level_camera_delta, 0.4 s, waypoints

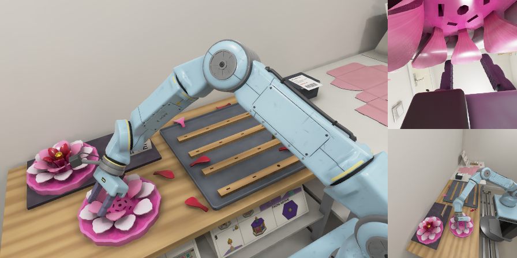R -307 549 467, -54 67 -51, 67 -2 -74, 49. Base. Camera 615, -5 59 81, 100 8 0

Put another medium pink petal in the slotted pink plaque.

R500504500500500500492 B500500500
